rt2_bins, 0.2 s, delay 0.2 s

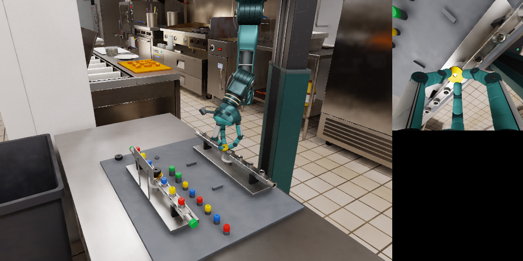R 221 351 113, 1 1 -100, -81 -58 -1, 22, tips 0 -22 151, 16 9 150, -15 9 149. Base. Camera 396 1237 571, -7 -91 -41, -100 7 0

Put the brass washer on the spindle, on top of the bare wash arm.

0 126 128 128 128 128 129 242 128 128 128 128 128 128 127 128 128 128 128 128
